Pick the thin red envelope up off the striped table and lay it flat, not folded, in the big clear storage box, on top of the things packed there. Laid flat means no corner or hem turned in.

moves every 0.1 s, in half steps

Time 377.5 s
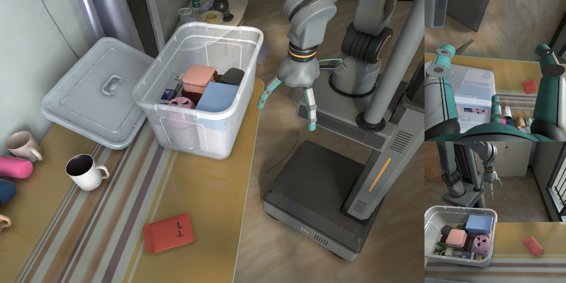C550 R545638391500600500439500420142t500418647i571541647m429541647e597552445

R502498502t500501500i499500500m501500500
R496500499500504502500t500512500i490494500m510494500
R490506492498508502500
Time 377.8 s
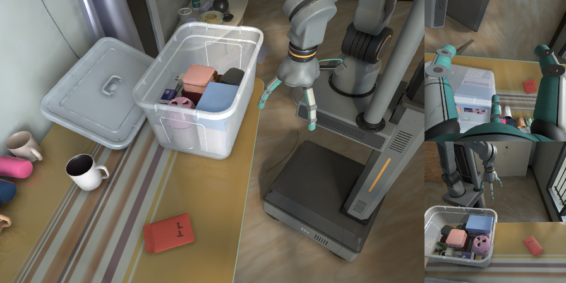C550 R545638391500600500439500421140t500422647i568539647m432539647e597552445

R475514476497518505500t500510499i491495499m509495499
R459522460494528509500t500507499i491495499m509495499
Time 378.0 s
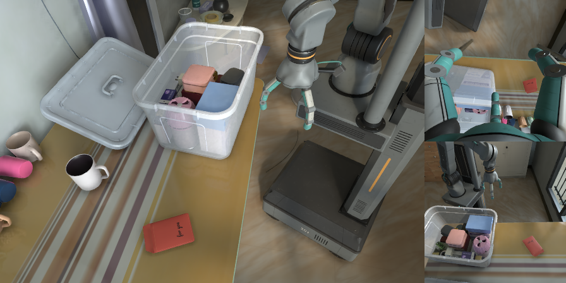C550 R543639389499600499437499423123t500430647i560535647m440535647e596553444

R448528448492538510500t500506500i490495500m510495500
R439534442491544512500t500505500i490494500m510494500
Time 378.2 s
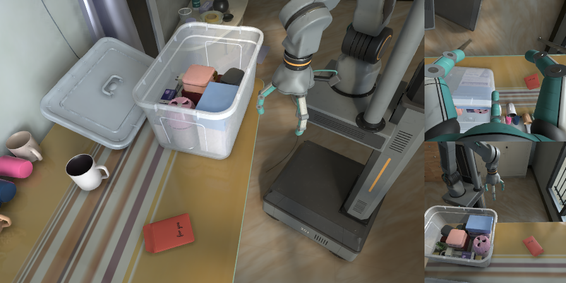C550 R539641385496600498430496429111t500435646i555532646m445532646e594554441

R436534439489546512500t500506500i489494500m511494500
R434536438487546514500t500507500i490494500m510494500
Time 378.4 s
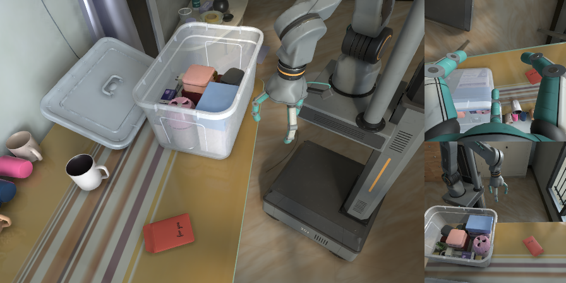C550 R534644380492600496421492439100t500438646i548528647m452528647e590557437

R434534438487546514500t500508500i490494500m510494500
R434534438485546513500t500509500i490494500m510494500
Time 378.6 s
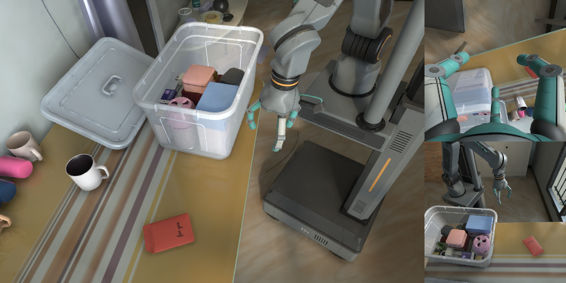C550 R529647375488599494415487450087t500443647i542525647m458525647e587559433

R434534438485546511500t500509500i490494500m510494500
R431534440483546511500t500509500i490494500m510494500
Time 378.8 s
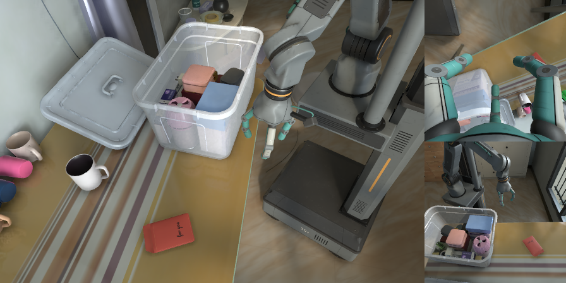C550 R523649370484598492409483462074t500448646i536521647m464521647e584562429

R431532440483546511500t500511500i490494500m510494500
R429532440481544510500t500512500i496497500m504497500
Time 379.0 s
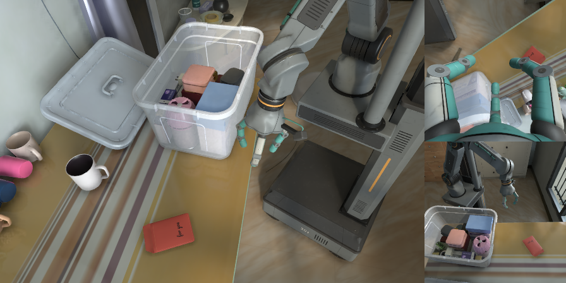C550 R519652366482598491406480471065t500453647i532519647m468519647e580566426

R429530442481544510500t500512500i496497500m504497500
R429532442479544510500t500511500i497498500m503498500
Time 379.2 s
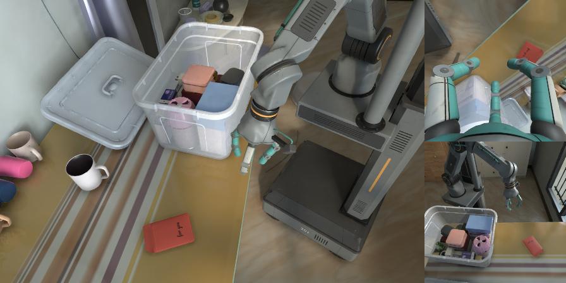C550 R512655359477597488404476487053t500462647i529516647m471516647e577569422

R428530443479544510500t500508498i486493496m514493496
R430530444479544510500t500504500i499500500m501500500
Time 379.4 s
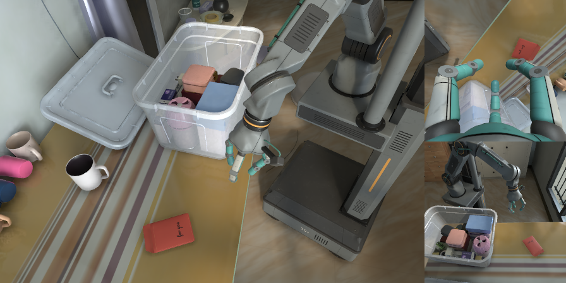C550 R508657356474596487404474497046t500467647i527515647m473515647e574573419

R430530444478544507500t500510498i489494496m511494496
R430530444476544507500t500500501i505503502m495503502
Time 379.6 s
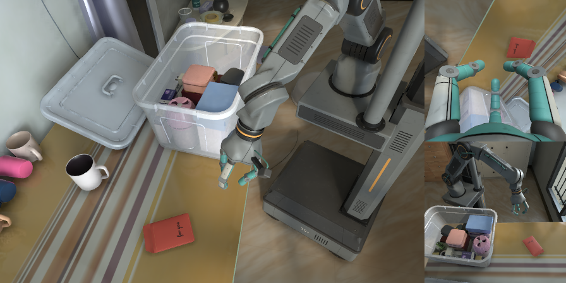C550 R502659351470594485405472510037t500470646i522513645m478513645e571578415

R428530445476542507500
R428528447476542507500
